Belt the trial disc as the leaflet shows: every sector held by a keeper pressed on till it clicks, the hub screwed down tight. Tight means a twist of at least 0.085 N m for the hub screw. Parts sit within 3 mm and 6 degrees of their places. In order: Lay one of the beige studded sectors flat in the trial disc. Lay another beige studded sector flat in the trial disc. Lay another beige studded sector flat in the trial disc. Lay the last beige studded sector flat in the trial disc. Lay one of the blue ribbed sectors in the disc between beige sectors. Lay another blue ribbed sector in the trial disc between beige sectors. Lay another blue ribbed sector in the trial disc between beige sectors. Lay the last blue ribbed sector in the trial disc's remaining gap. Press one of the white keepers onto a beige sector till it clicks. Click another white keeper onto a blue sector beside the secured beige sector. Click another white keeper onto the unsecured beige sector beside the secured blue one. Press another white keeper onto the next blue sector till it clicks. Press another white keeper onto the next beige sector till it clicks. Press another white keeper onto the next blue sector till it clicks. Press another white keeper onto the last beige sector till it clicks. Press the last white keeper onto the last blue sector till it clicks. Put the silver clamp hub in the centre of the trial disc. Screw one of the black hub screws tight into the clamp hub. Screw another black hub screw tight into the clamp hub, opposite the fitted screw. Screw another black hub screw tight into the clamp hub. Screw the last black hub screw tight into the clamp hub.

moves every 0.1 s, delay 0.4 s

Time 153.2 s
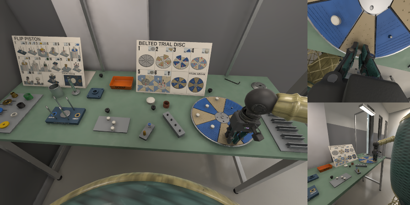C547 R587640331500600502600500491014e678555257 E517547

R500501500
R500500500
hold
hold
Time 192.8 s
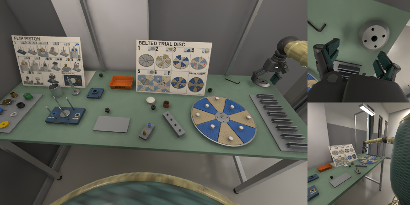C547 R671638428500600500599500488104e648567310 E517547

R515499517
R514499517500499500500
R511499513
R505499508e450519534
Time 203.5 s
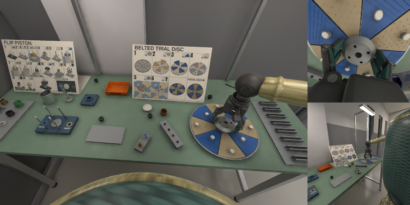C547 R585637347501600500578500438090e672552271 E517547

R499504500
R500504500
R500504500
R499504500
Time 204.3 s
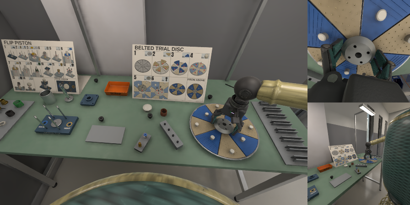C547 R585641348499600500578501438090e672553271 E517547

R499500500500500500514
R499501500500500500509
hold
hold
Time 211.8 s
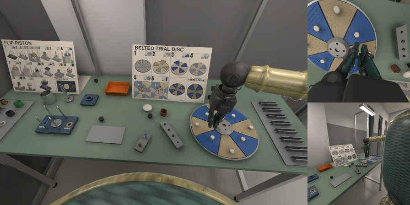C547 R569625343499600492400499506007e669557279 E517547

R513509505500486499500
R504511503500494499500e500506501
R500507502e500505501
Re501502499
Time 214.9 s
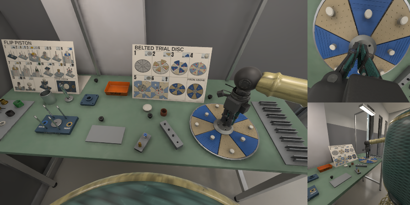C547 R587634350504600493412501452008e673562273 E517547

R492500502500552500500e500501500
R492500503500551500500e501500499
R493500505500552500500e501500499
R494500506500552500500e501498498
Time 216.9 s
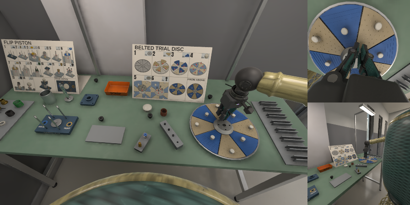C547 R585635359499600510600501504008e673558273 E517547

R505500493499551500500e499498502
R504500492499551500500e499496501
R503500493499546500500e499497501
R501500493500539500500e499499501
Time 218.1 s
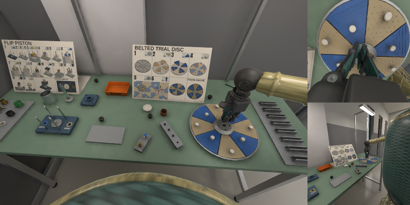C547 R590635354508600501507501400008e672557273 E517547

R497500506500459500500e500503500
R496500507500452500500e500503500
R495500506500448500500e501500498
R493500505501448500500e501501498
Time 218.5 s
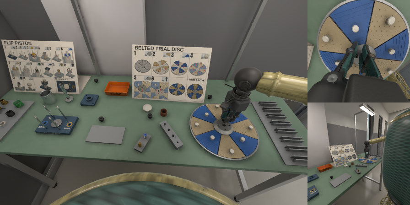C547 R589635356508600504537501407016e672557273 E517547

R492499504501448500500e501504499
R492499502500449500500e501503499
R492500501500450500500e500503500
R491500499500450500500e501503499
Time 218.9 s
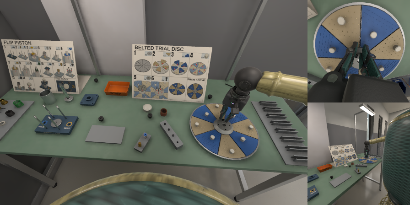C547 R588635358504600508586501450016e672557273 E517547

R491500498500450500500e501501499
R492501496500450500500e501502499
R493500496500450500500e501505500
R495500494500450500500e501503499
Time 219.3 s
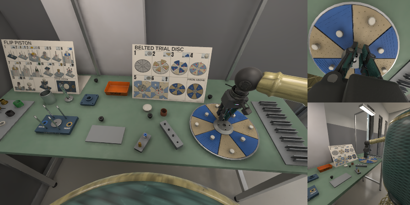C547 R584635358498600509598500522016e673559273 E517547

R496500493500450500500e501503499
R496499493500450500500e501504500
R498499493500450500500e500504501
R500501492500450500500e500502500
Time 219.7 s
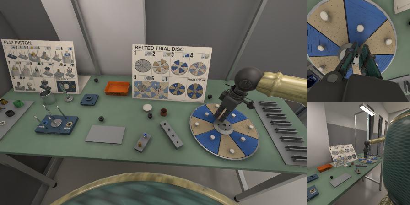C547 R581635356493600505557500582016e673560273 E517547

R501501492500450500500e500501500
R502500492500450500500e500500500
R503499493500450500500e500503501
R505500494500449500500e500504501
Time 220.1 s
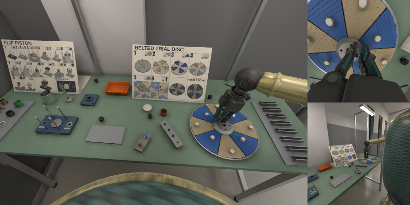C547 R581635353491600499486499599016e673561273 E517547

R507500495500448500500e499500501
R507500497500448500500e499499501
R507499498500447500500e499502502
R507500500500448499500e499502503
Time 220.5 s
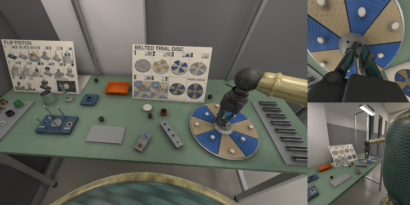C547 R583635350495600494416499555016e673562273 E517547

R508500501500450499500e499501502
R506500501499456500500
R504500502500467500500
R502500502500483500500
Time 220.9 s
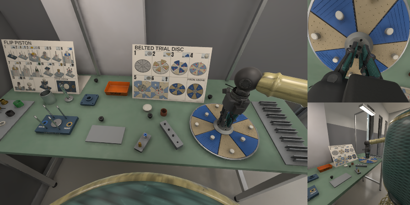C547 R586635349501600492400500490016e673563273 E517547

R500499500500494500500
hold
hold
R499500501500502500484
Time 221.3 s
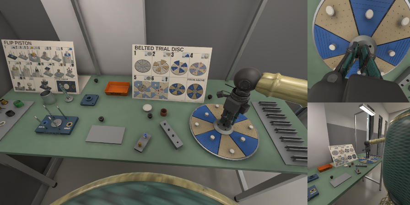C547 R588635350505600493417500445016e673562273 E517547

R499500501500505500500
R497500499500516500500e500502500
R496500498500529499500
R494500498500541500500e500503500
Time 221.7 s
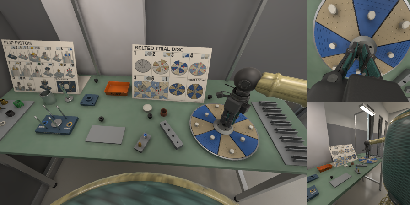C547 R588635350505600493416500445012e673562273 E517547

R492500499500549500500e501502499
R492500501500552500500
R492500502500552500500e501499498
R492500504500552500500e501502499
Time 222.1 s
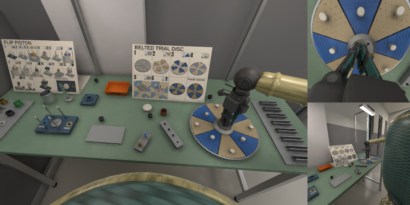C547 R586635349502600492402500480008e673562273 E517547

R493500505500553500500e500501500
R494500506500552500500e500497499
R496500507500551500500e500497498
R497500507500551500500e500499499
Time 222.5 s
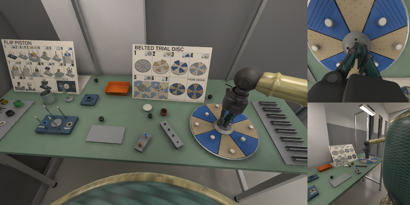C547 R583635350495600493416500554008e673562273 E517547

R499500508500550500500e500498499
R500500508500550500500e500497499
R502500508500550499500e500499500
R503500507500550499500e500498500
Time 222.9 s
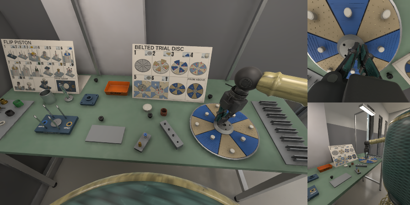C547 R580635353491600499486500599008e673561273 E517547

R504500507500550500500e500496499
R506500506500550500500e500496499
R507500505500550499500e500497500
R507500503500549499500e500497500
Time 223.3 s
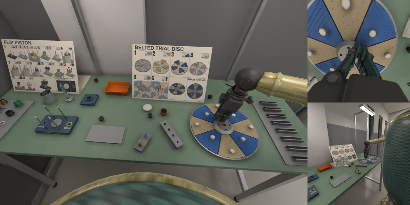C547 R581635356492600504549500587008e673560273 E517547

R508500502500549499500e499497501
R508500500500550499500e499496501
R508500499500550500500e499498501
R508500497500550500500e499498501
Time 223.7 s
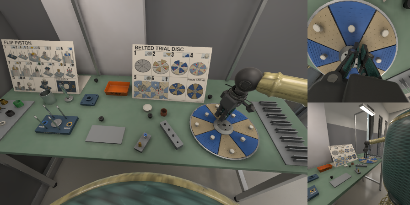C547 R584635358497600509595501531008e673559273 E517547

R508500496500551500500e499499501
R507500495499552499500e499498502
R506500494499552499500e499497502
R504500493500550500500e499498501
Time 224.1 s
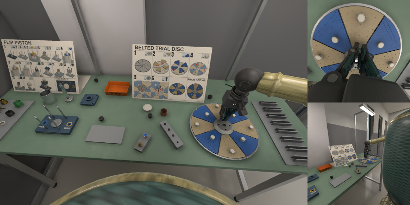C547 R587635358503600509591501458008e673558273 E517547

R503500493500543500500e499499501
R502500495499533500500e499500502
R501500497499518499500
hold
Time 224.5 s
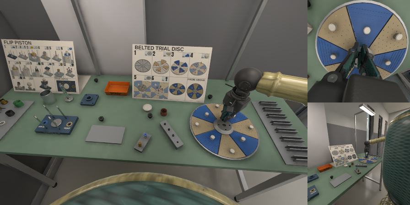C547 R590635355508600504529502404008e672557273 E517547

hold
R500499500500498500514
R500499501500495500508
R499499502500484500500
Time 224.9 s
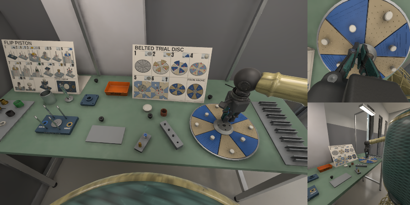C547 R590635354509600501506501400008e672557274 E517547

R498499504500471500500e500499499
R496499506500459500500e500502500
R496500507500451500500e501502499
R495500507500449500500e501501499
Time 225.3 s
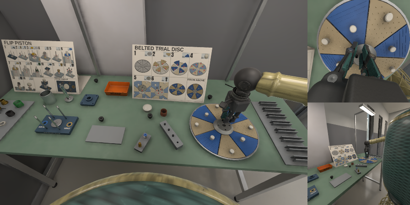C547 R590635355508600502517501401016e672557273 E517547

R493500505500448500500e501503499
R492500503500448500500e501503499
R492500502501449500500e501501498
R492500501501450500500e501501498
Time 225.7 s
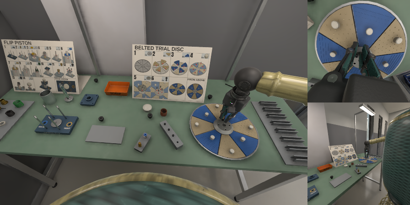C547 R588635358505600507581501441016e672557273 E517547

R491499500500450500500e501505500
R492499498500450500500e501503499
R492500496500450500500e501503499
R493500495500451500500e501503499
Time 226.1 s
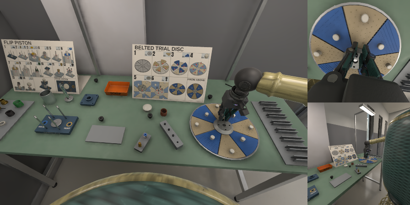C547 R584635358499600509599500513016e673558273 E517547

R494500494500450500500e501502499
R495500494500450500500e501504500
R497500493500450500500e500505501
R498500492500450500500e500501500
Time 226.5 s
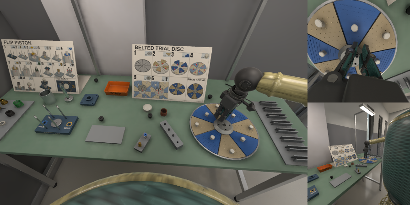C547 R582635357494600507571500570016e673559273 E517547

R500501492500450500500e500502500
R501500492500450500500e500502500
R502500493500450500500e500502501
R504500493499449500500e500501501
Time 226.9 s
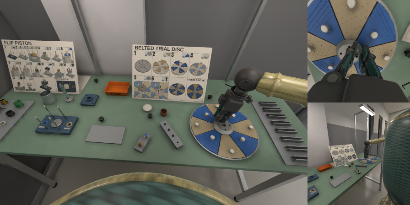C547 R580635353491600500495499600016e673560273 E517547

R505500494499448500500e500501501
R506500495500448500500e500503501
R507500497500448500500e500501501
R507500498500448500500e500501501
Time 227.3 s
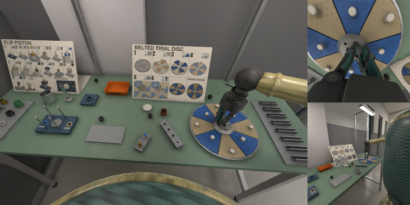C547 R582635351493600495436500577016e673561273 E517547

R507500500500447500500e500502501
R508499501500450500500e500499500
R507500501500457499500e500499500
R504499502500467500500
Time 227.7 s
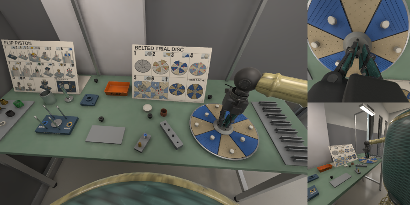C547 R585635349499600492400500510016e673562273 E517547

R501499502500482500500
hold
hold
R500500500500501500484
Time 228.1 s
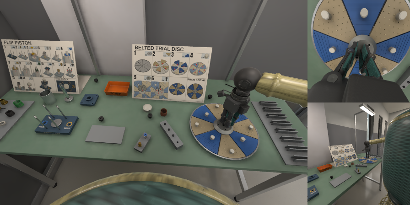C547 R587635350504600493414500449016e673562273 E517547

R499500500500505500500
R497500499500516500500
R495500498500529500500e501502499
R493500498500541500500e501503499
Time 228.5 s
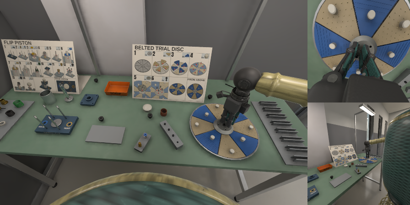C547 R588635350505600493417500445015e673562274 E517547

R492500499500549500500e500502500
R492500501500552500500e500499499
R492500502500552500500e500499499
R492500504500552500500e500501500
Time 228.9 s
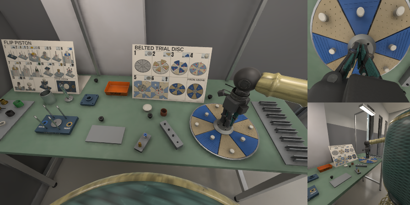C547 R586635349502600492402500481008e673562273 E517547

R493500505500552500500e501501499
R495500506500552500500e500499499
R496500507500551500500e500499499
R497500507500550500500e500499499
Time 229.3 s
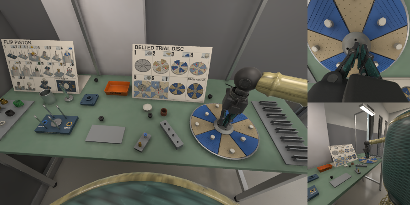C547 R582635350495600493416500555008e673562273 E517547

R499500508500550499500e500496499
R500500508500550499500e500496499
R502500507500550499500e501497498
R503500507501550500500e501497498
